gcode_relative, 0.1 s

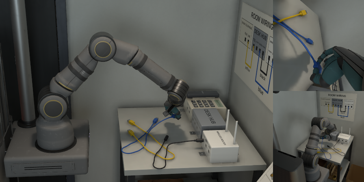R 526 138 50, 40 18 -90, -38 93 2, 4, tips 15 27 90, 18 50 92, 6 38 53. Base. Camera 220 -1265 767, 9 92 -39, 100 -9 2

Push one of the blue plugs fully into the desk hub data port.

G91 G1 X1.1 Y-9.9 Z-0.2 A-0.2 B0.4 C-5.2 S0.0
M100 (thumb) 0.1 2.1 -1.0
M100 (index) 0.1 -1.1 -1.0
